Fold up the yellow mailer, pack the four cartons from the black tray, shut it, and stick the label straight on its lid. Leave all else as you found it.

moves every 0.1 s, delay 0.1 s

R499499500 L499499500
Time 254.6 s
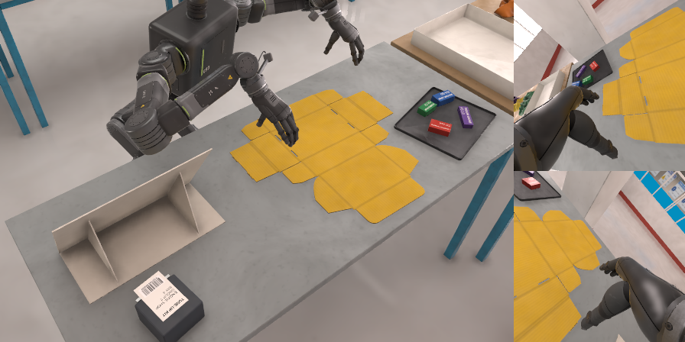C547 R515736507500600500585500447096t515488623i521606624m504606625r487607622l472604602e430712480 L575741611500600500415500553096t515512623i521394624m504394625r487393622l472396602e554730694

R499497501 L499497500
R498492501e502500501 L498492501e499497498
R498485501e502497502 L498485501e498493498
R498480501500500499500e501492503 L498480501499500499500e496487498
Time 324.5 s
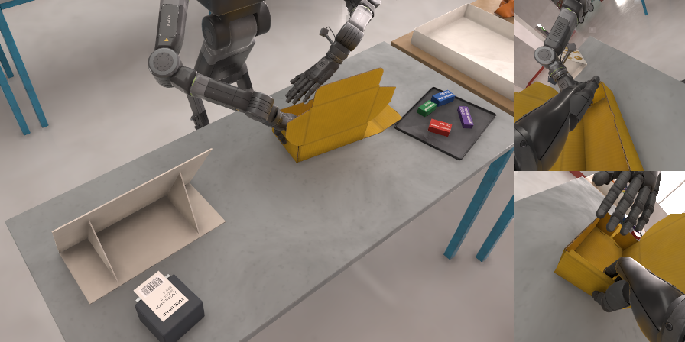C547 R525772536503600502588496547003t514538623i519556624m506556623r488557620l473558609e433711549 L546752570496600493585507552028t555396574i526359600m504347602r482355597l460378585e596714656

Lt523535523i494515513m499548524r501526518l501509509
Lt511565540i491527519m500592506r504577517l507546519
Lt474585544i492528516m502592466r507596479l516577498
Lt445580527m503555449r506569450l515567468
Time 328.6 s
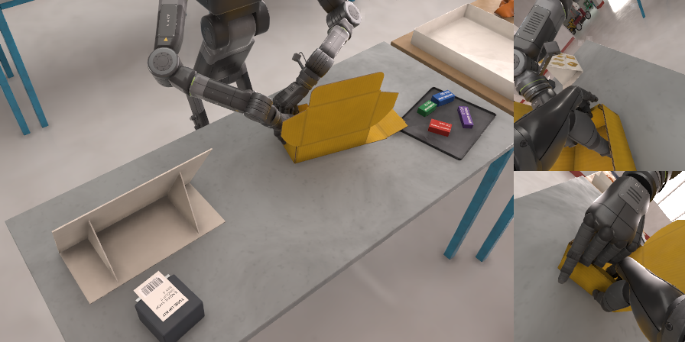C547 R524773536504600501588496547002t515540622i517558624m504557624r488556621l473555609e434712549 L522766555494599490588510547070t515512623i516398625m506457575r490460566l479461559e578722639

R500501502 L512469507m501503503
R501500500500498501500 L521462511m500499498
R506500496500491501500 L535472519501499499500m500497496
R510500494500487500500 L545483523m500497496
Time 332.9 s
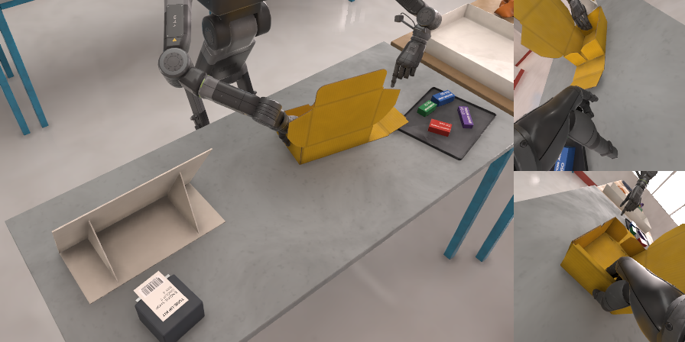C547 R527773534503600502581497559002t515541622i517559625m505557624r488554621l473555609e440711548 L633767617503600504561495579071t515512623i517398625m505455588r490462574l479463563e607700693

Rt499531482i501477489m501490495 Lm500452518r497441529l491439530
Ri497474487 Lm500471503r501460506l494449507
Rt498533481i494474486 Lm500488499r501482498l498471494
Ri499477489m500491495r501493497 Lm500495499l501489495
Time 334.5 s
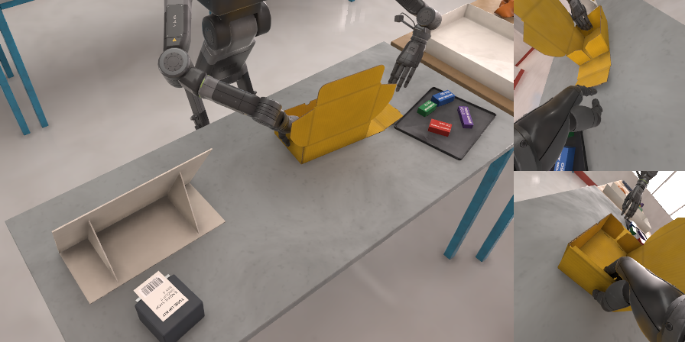C547 R527773533503600502581497559003t515540622i520559625m504557624r488555622l473555609e440711548 L633767617503600504561495579037t526423598i524380618m504361614r484366608l467387596e607700693

Lt504500499i500493495
Lt504500500i500493495
Lt505500500i501493495
L501504496499501500500t505500499i501496496
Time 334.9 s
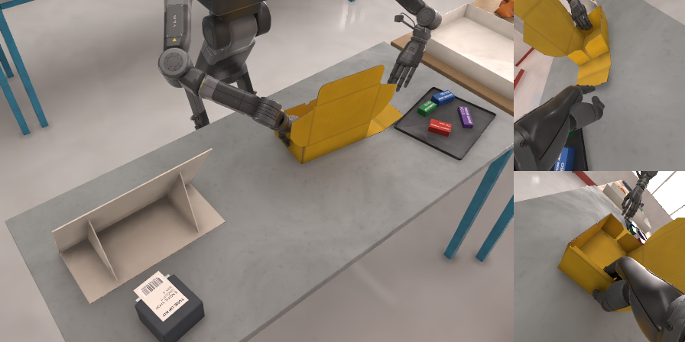C547 R527773533503600502581497559003t515540622i520559625m504557624r488555622l473555609e440711548 L633767617503600504561495579040t529422596i524373613m504361614r484366608l465383592e607700693

Rt502532482 L507514488498503501500t505501500
L511522482498505502500t506502500i500498498
L512524479498505501500t506502501i500496497
L507521479499505500500t505501499
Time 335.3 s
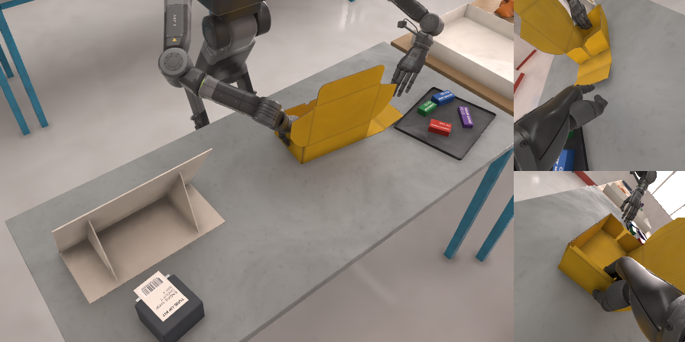C547 R527773533503600502581497559003t515540622i520559625m504557624r488555622l473555609e440711548 L636772613501600502564498577042t536422596i525370611m504361614r484366608l465382592e606704685

L498515481t504499497
L489506484501502499500t503498497i500500499
L483495487501501498500t503498498
L482484489501502498500t504499498
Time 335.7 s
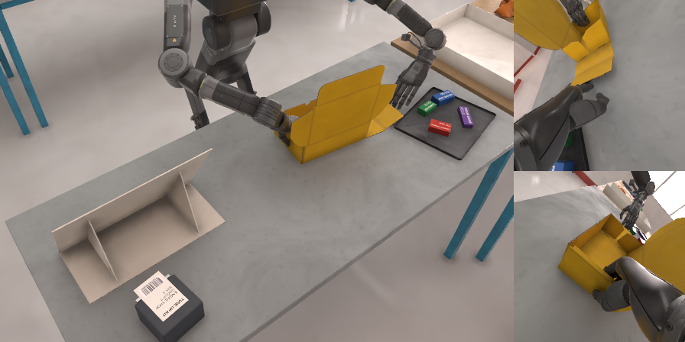C547 R527773533503600502581497559003t515540622i520559625m504557624r488555622l473555609e440711548 L636779604501600502568498574043t542422594i525367608m504361614r484366608l465382592e604707672

L483475490500503499500t504499498i500497497
L482471487499504501500t504499498m503496498
Rt503532482r501492496 L480472484499506502500t504499497m505493495
L479474482498507503500t504499497m506492494e503493493
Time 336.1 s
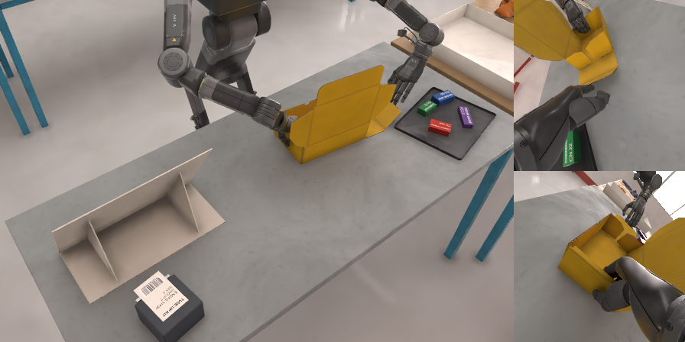C547 R527773533503600502581497559003t515540622i520559625m504557624r488555622l473555609e440711548 L630771600502600501570498571040t547421591i524370611m503362615r484366608l465382592e605706676

L477477481497508504500t504499497m506494495e502494490
Rr500493497 L478479481497508504500t504499498m503497498
L476481480497509504500t502500499m499500500
L475483479496509504500m495503502
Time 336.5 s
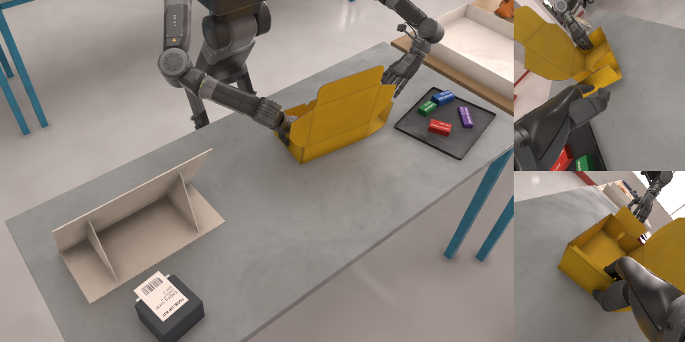C547 R527773533503600502581497559003t516540622i520559625m504557624r489555621l473555609e440711548 L622763594498600498576503565041t552419588i524370611m508357612r484366608l465382592e606704672

L474486479497508504500m492505503
Rr501492496 L473488480497505504500t501500500m491506503
L472492481497503505500m494504501
L470497483496501505500m499500499
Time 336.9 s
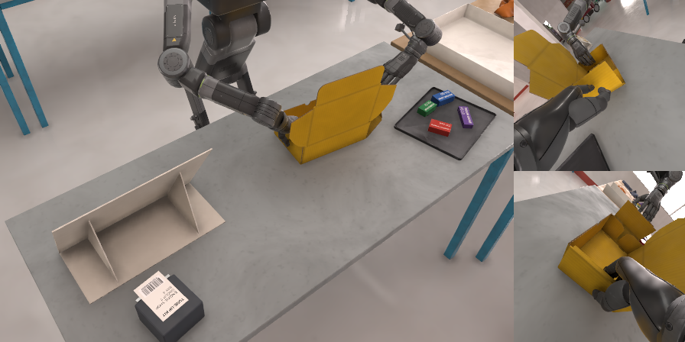C547 R527773533503600502581497559003t516540622i520559625m504557624r488555621l473555609e440711548 L611756584491599494583511555038t553419587i524370611m500364616r484366608l465382592e605704666

L470502483496500505500t500500499m506494496
L471507484496500506500m511492495
L472513485496500506500m514494496
L479512489497500504500m513497498e493509494
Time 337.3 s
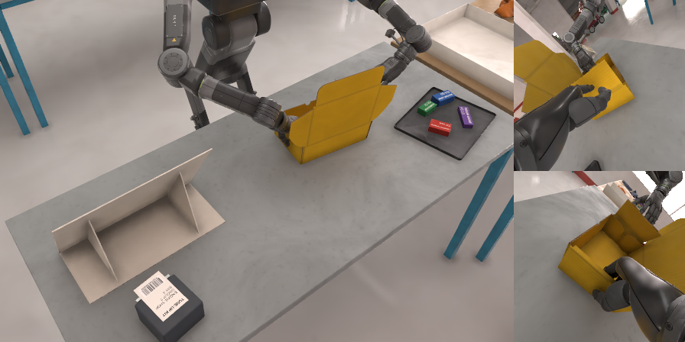C547 R527773533503600502581497559003t516540622i520559625m504557624r488555621l473555609e440711548 L598756577482598488582521553039t554419586i524370610m504360613r484366608l465382592e602709664

L489507495m505500501
Lm495503505
L499499501500500500500m486508507
Lt499500500m486511508
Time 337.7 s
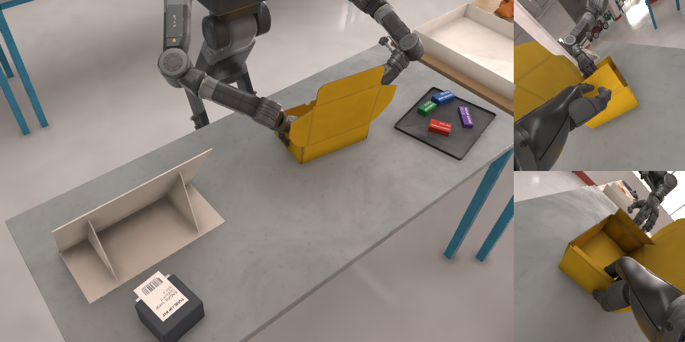C547 R527773533503600502581497559003t516540622i520559625m504557624r488555621l473555609e440711548 L593760574478597486581526553041t554420586i524370610m514357612r484366608l465382592e600711662

L499500500t501511510i499510507m494526511r503527513l504509508
L497501497500500501500t491536530i497532515m500541510r503536514l507519514
L493502494499501502500t463560536i497533513m502539507r503532509l506520513
L491503493498501503500t461551525i498522506r501517502
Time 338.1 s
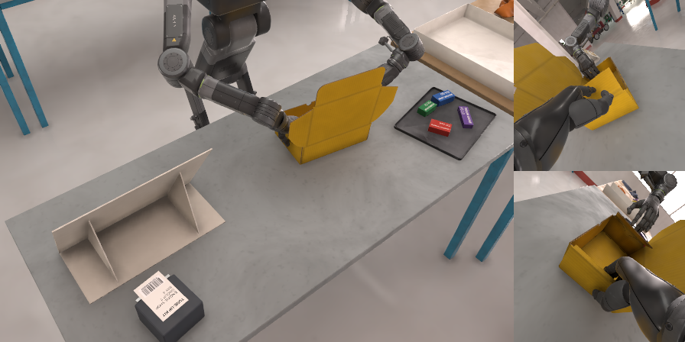C547 R527773533503600502581497559003t516540622i520559625m504557624r488554621l473555609e440711548 L592759573476596485581528552036t554432599i523384620m502380623r487390620l469391599e599712662

L491504493498501503500i499510500m501514501r500513500l501507503
L491505492498501504500t490516501i500511500m501513501r500513500l501508503
L491505492498501504500t498507500i500512500m500513501r500512500
L490504491498501503500t499500500i500512500m499512501r500506500l501508501
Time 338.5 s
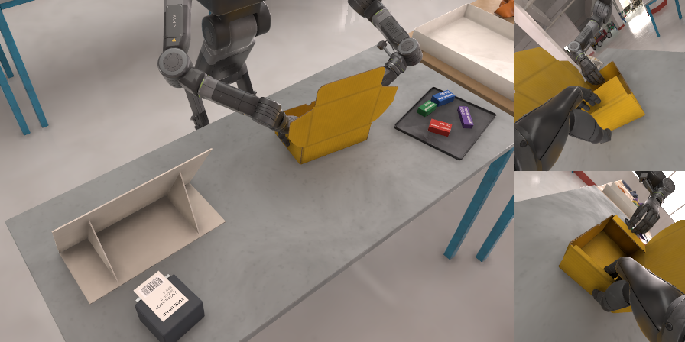C547 R527773533503600502581497559003t516540622i520559625m504557624r488554621l473555609e440711548 L589759570471594482580534550062t516482625i521407625m504403625r487410621l471407607e597713658

L491504492498501503500t500500499i500510500m499512500r500505500l501507500
Rt504532481m501491496 L490504491498501503500t500498500i500505500m500506500r500504500l500505500
L491503492498500504500t500499500i500501500m500500499l500505500
L490503491498500504500t500495500i499501500m500498500
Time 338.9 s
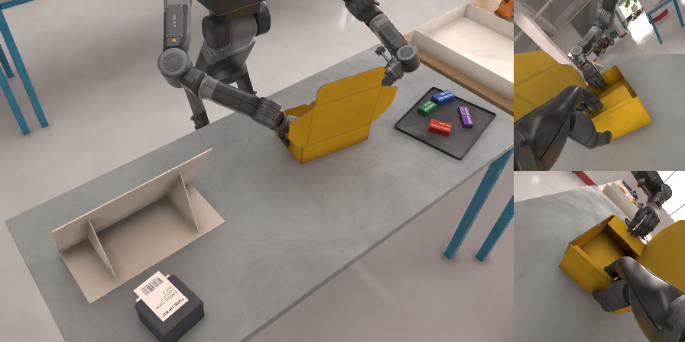C547 R527773533503600502581497559003t516540622i520559625m505557624r488554621l473555609e440711548 L584760566464591479578542547050t515486624i521422625m504419625r488421621l473417609e594715655

Rt503532482m500492497 L491503492498501503500t500493499i499504500m500501500r500502500l500504500
L492506495502501496500m500503500r500503500l500503500
L495509497506500490500t500495499i500504499m500504500r500504500l500504500
L495511498508500486500t500495500i500503500m500503500r500504500
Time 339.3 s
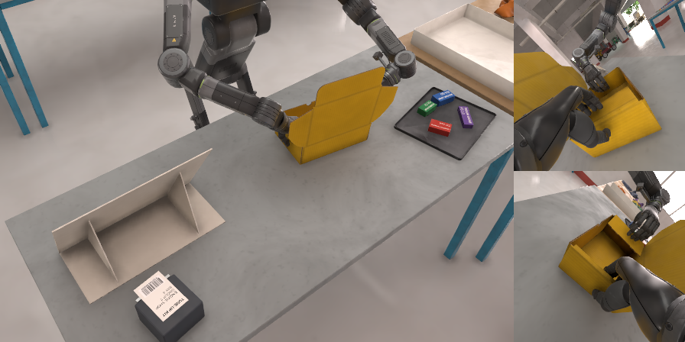C547 R527773533503600502581497559003t516540622i520559625m506557624r488554621l473555609e440711548 L581762563462590478577544545044t515481624i521424625m504419625r488424621l472422609e592716651

L494512498508500486500
L494513498509500485500r500501500e503492495
L494512498508500486500
L496508499505500491500t501497500i500499500
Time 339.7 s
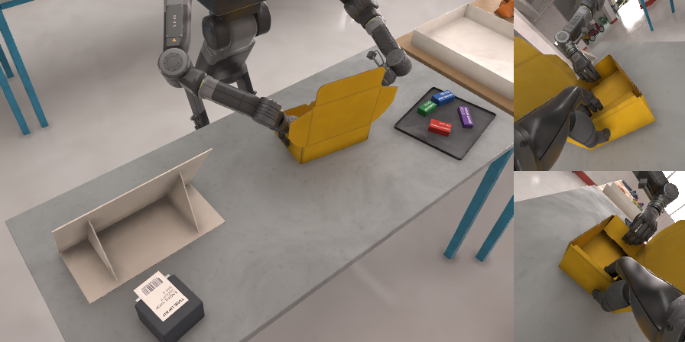C547 R527773533503600502581497559003t516540622i520559625m506557624r488554621l473555609e440711548 L580766562480597488584523549042t515481624i521426625m504422625r488427621l472425609e593714650

Lt501498500m500499500
Lt501498500
Lt501498500i500499500
Lt501499500r500499500
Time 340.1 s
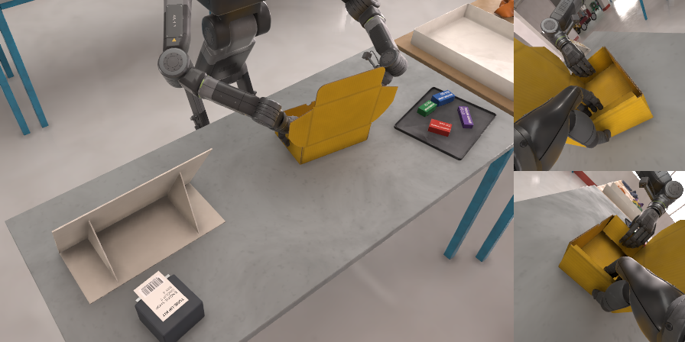C547 R527773533503600502581497559003t516540622i520559625m506557624r488554621l473555609e440711548 L580768562488599493585514550044t515483625i521425625m504422625r488427621l472425609e594712649

L499501501t502487498i500504500m500502500
L500502501501500499500t501484497i500507499m500503500r500502500
L501503502t501482497i500508499m500505500r500502500l500502500
L501503501501500498500t501483496i500509498m500505499r500503500l500503500
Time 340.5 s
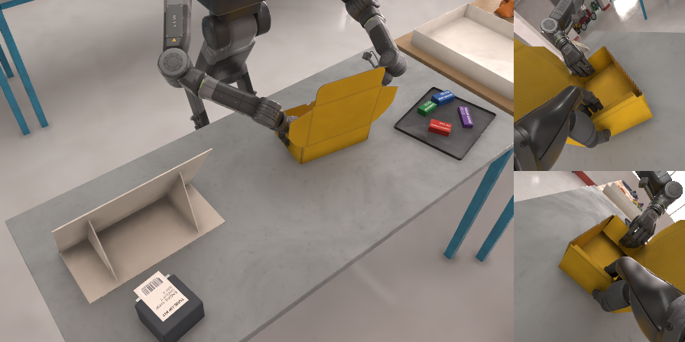C547 R527773533503600502581497559003t516540622i520559625m506557624r488554621l473555609e440711548 L580769562489599493586513550041t515480624i521426625m504423625r488427621l472425609e594712649

L501503501501500498500t502483496i500509498m500504499l500503500
L501503501501500498500t502483496i500509498m500504499r500502500l500503500
L500503501501500499500t501484497i500508499r500502500
Rt504532482m499492496r501494497 L500504501501500499500t501484497i500508499m500503500r500502500l500502500
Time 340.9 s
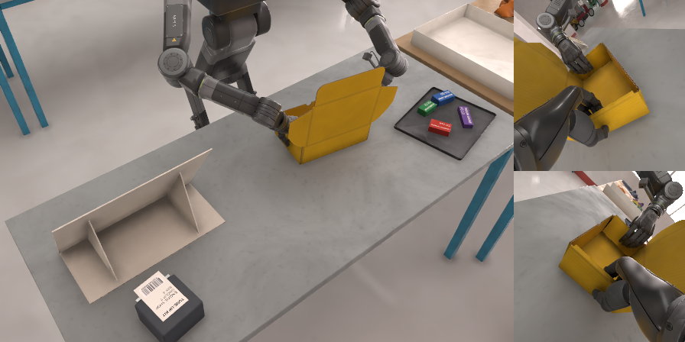C547 R527773533503600502581497559003t516540622i520559625m505557624r488554621l473555609e440711548 L581770563492600495586510550027t515473623i521433624m504429624r488430621l472429609e594712649

L500505501501500498500t501484496i499510498m500503500r500502500l500502500
L501506501501500498500t501483495i499512497m500504500r500503499l500503500
Rm501490495 L501506501501500498500t501482495i499513496m500504499r500504499
L502507501502500498500t501482495i500513496m500504499l500502500
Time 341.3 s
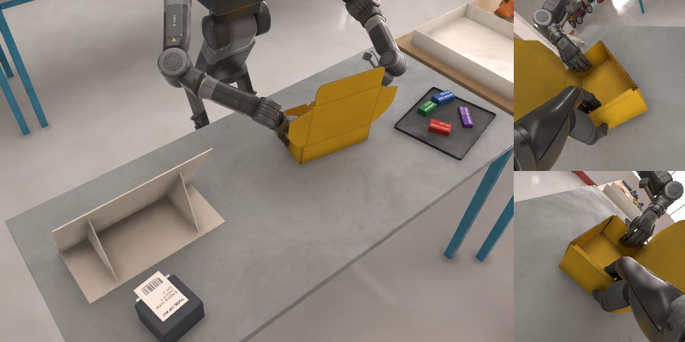C547 R527773533503600502581497559003t516540622i520559625m504557624r488554621l473555609e440711548 L582770563494600496586508551022t516470623i521434625m504431624r488431621l472431609e594712648

L502507502t501481495i500514496m500504499l500502500
Rm500491496 L503507502501500498500t501481494i499515496m500505499r500503499
L502507502501500498500t501481493i499515495m500505498r500504499l501502500
Lt501481493i499516494m500506498
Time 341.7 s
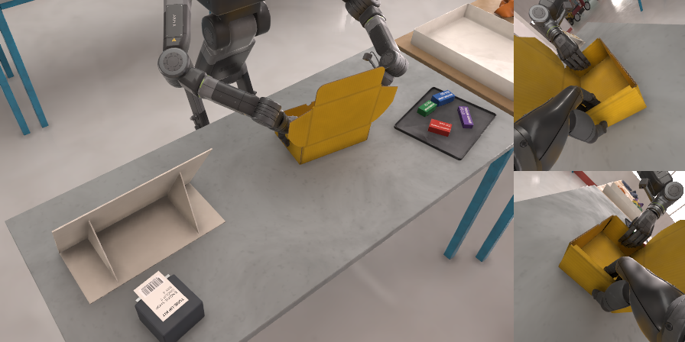C547 R527773533503600502581497559003t516540622i520559625m505557624r488554621l473555609e441711548 L583771563496600497586505551016t516465622i522436625m504433624r488433621l472434609e594711648

hold
Lt501481493i499516495m500506499r501503500l500501500
Lt501480492i499517494r501504499l500502500
Lt502479492i499517494m500506498
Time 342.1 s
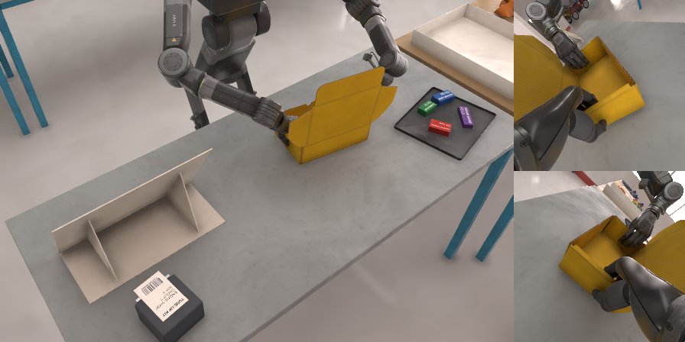C547 R527773533503600502581497559003t516540622i520559625m505557624r488554621l473555609e441711548 L584772563497600498586503550009t516462621i521439624m504437623r488436620l473435609e594711648

Lt502478491i499517494m501506498r500504499l500502500
Lt502477490i499517493l500502500
Lt502476490i499518493m500506498
Lt502476489i499518492r500504499l501502500
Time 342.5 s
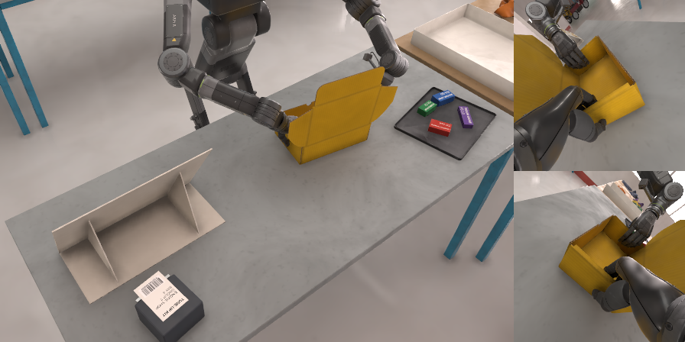C547 R527773533503600502581497559003t516540622i520559625m505557624r488554621l473555609e441711548 L584772564497600498586503551006t516461621i521441624m505439623r488438620l472437609e594711648

Rt503525489i500483493m500493497r501496498 Lt502475488m500506497l501503499
R500499501t501509497i500494498m500498499r500499499 L498501500
Rt500499500i499500500m500501500r500501500l500501500 L498498500t502474487i499519491m501507497r500504499
R499498501i499501500l500502500 Lt503473487i499520491r500505499l500502500
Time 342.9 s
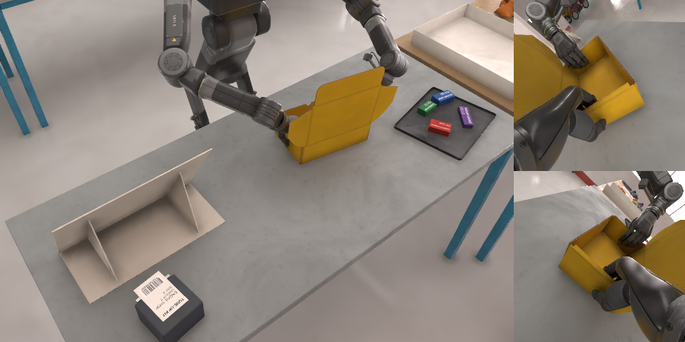C547 R527772533503600502581497559004t517539623i521559625m505557624r488555621l473555609e441711548 L584772564497600498586503550005t516461621i521441624m504439623r488438620l473438609e594711648

Rt500499499i500502500m500502500r500502500l500503500 Lt503472486
R500498501t500499499i500503500m500503500r500503500l500503500
R500497501t500494500i500506500m500506500r500508500l500507500 Lt501471485r501505498
Rt499486501i500511500m500511501r500510500l498515501
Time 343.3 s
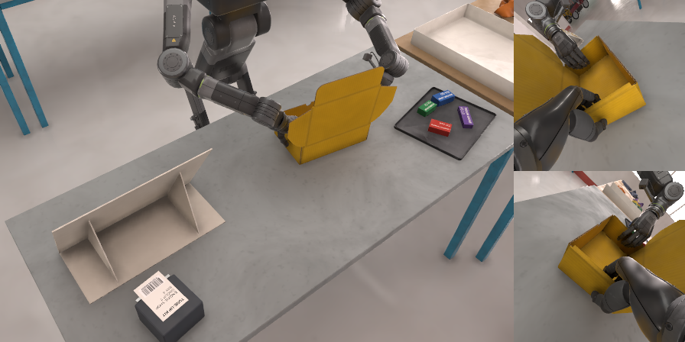C547 R527772533503600502581497559009t517536623i520561625m505559624r488556621l473558609e440711548 L584772563497600498586503551004t517461622i529443624m505440623r488439621l473439609e594711648

Rt498486502i500508500r500511501l499513500 Li491519490l501502499
Rt499492501i501504500m499506500r500509501l500509500
Rm499502500 Lt502470485i495522489m500509496l502503499
Rm499501500 Lt507470486i503522491l501501500
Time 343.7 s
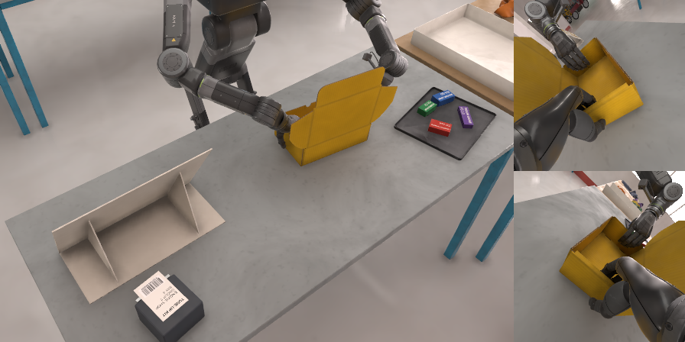C547 R527772533503600502581497559033t515522624i521571625m505570625r488570622l472573609e440711548 L583772563497600498586503550004t512460621i516442624m505440623r488440620l474439609e594711648

Ll498499500
R500496501 Li500523489
R499479501 L499499501
R500461502e493483490 L498499501
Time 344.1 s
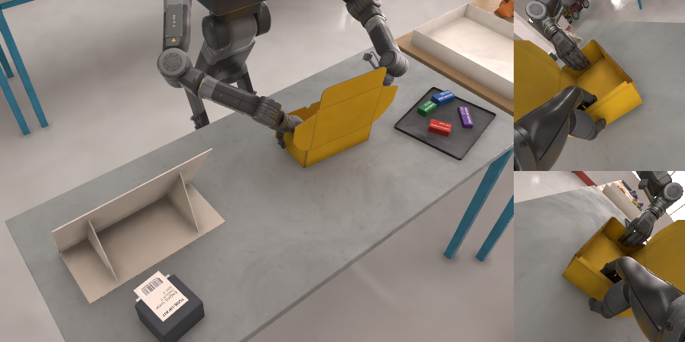C547 R527772533503600502581497559034t515522624i521571625m504571625r488572622l473574609e440711548 L584771563497600498586503551003t515460622i522442625m505441623r488441620l473439608e594711648

R503454506500501499500
R506459514500503499500 L499499500
R513474527500505499500
R519488539500507499500
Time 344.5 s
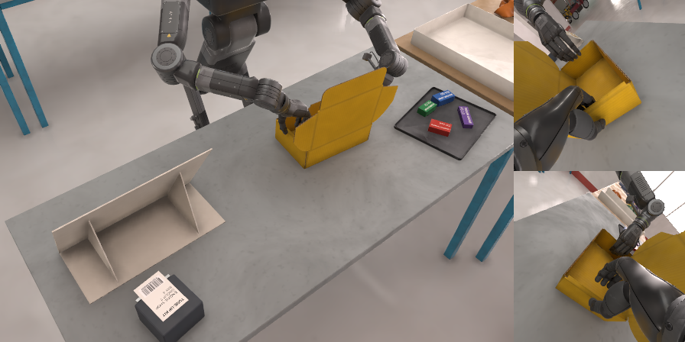C547 R529756536504600501582496557034t515522624i521571625m504571625r488572622l473574609e437704545 L583771563497600498586503550003t514459622i518442625m505441623r488441620l472439608e594711648

R522497545500507498500
R523498545500508498500
R523499544500508498500
R521498541500507498500
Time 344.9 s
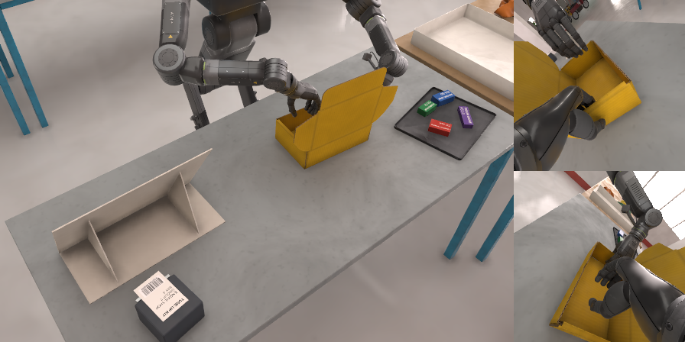C547 R538753552506600501587495548034t515522624i521571625m504571625r488572622l473574609e438707546 L583771563497600498586503550003t514459622i518442625m505441623r488441620l472439608e594711648

R513499527500504498500
R504499512e503500500
hold
Lt507471485m500509496r500503499
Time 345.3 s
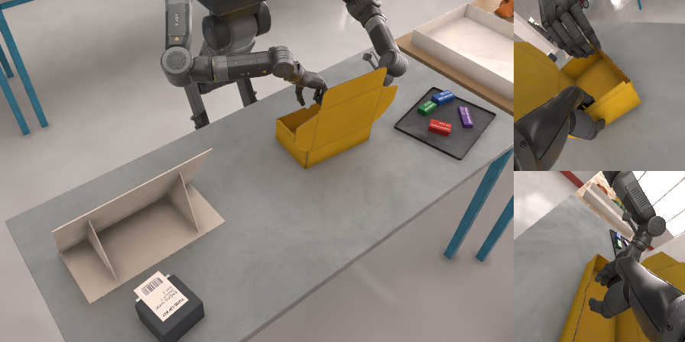C547 R544753564508600500590493543034t515522624i521571625m504571625r488572622l473574609e442709547 L583771563497600498586503550003t514459622i518442625m505441623r488441620l472439608e594711648

R499499500
hold
hold
L500499502
Li502524488
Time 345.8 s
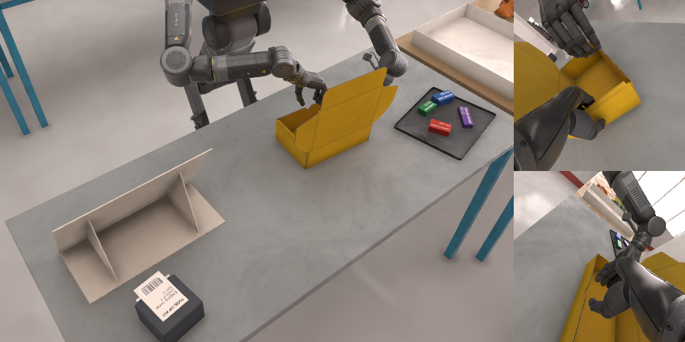C547 R544753563508600500590493543034t515522624i521571625m504571625r488572622l473574609e442709547 L583771563497600498586503550003t514459622i518442625m505441623r488441620l472439608e594711648

hold
hold
Rt500499501i500502501
Rt500492502i499511502m500492496r500495498l500499500
Rt500480502i497522501m501476477r500481486l503485496
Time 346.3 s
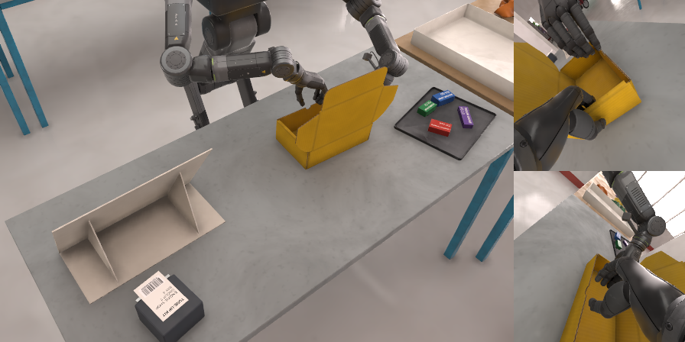C547 R544753563508600500590493543036t515521624i521573626m504571625r488572622l473574609e442709547 L584771563497600498586503551003t515459622i520442625m505441623r488441620l472439608e594711648

Rt500472499i495527498m502475462r501470467l506469480
Rt500475497i495522496m500486462r502475454l506469462
Ri498513497r501490463l502483459
Ri499505499m501498491r500499480
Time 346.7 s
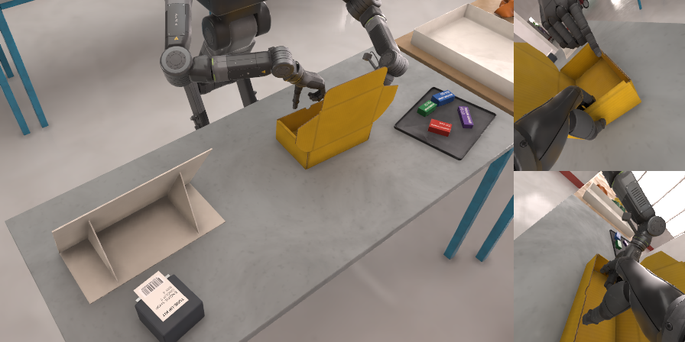C547 R544753563508600500590493543067t515491624i516603624m505545583r489539579l479539579e442709547 L584771563497600498586503551003t515459622i520442625m505441623r488441620l472439608e594711648

Rm501499494r501501494l500501489
Rr501500498l501500496 Lt506472486
Rr500500499l501500498
R511500505500499500500m500500499
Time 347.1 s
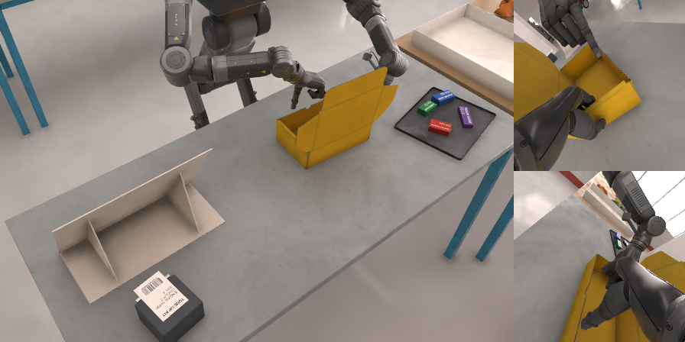C547 R544753563508600500590493543072t515488623i516606624m506544575r490540567l479539560e442709547 L584771563497600498586503551003t515460622i520442625m505441623r488441620l472439608e594711648

R531503514500496500500
R546505521500494500500
R551506524499494500500
R544509522499495500500
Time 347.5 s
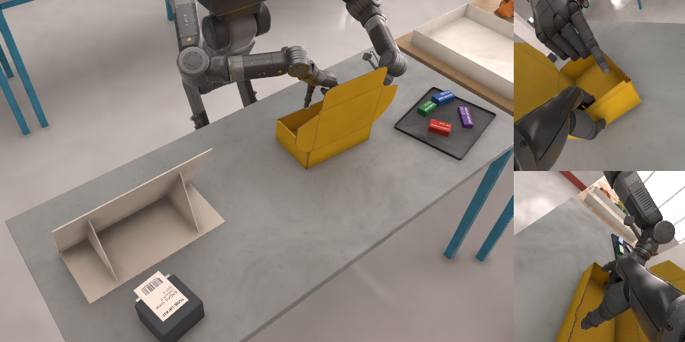C547 R557754569508600501587493548072t515488623i516606624m506544574r490540567l479539560e454710549 L583771563497600498586503551003t515460622i520442625m505441623r488441620l472439608e594711648

R531514518
R517519512
R506523506
R500522501 Li500525488m500510495
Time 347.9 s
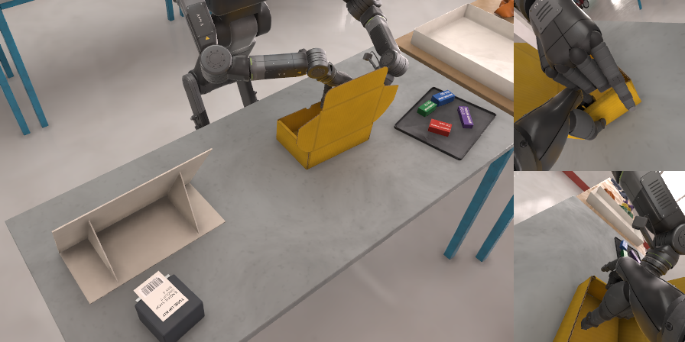C547 R569761575507600500586493551072t515488623i516606624m506544574r490540567l479539560e469712555 L584771563497600498586503551003t515459622i520442625m505441623r488441620l472439608e594711648

R497517498
R496512498
R494515496
R492519495 L498501500
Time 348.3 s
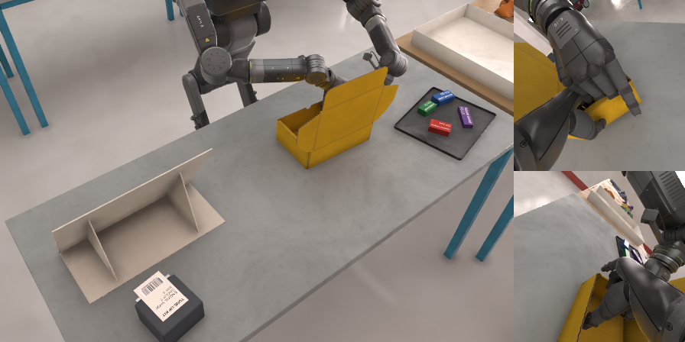C547 R570765575510599500586491551072t515488623i516606624m506544573r490540567l479539560e469715557 L584771563497600498586503551003t515460622i521442625m504442623r488441620l472439608e594711648

R490523494 L498504500
R489524493 L498507501
R489524494 L498510501
Rm500498503 L499511501
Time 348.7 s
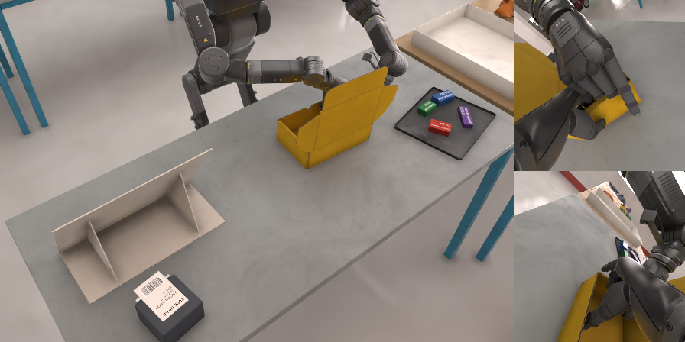C547 R569766575513599500585489552072t515488623i516606624m506545573r490540567l479539560e467716557 L584772563497600498586503551003t515460622i521442625m504442623r488441620l472439608e593711647

Rm500497503l500501499
hold
hold
Rm500497502
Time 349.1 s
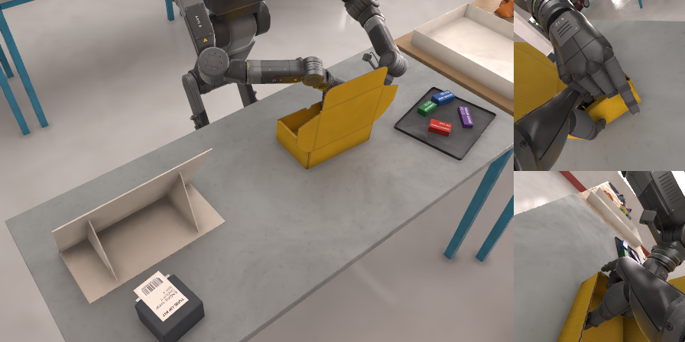C547 R569766575513599500585489551072t515488623i516606624m506545574r490540566l479540559e467716557 L584772563497600498586503551003t515460622i521442625m504441623r488441620l472439608e593712647

Rl500499500
Rm499497502 L500501498
Rm499497502
L500501498
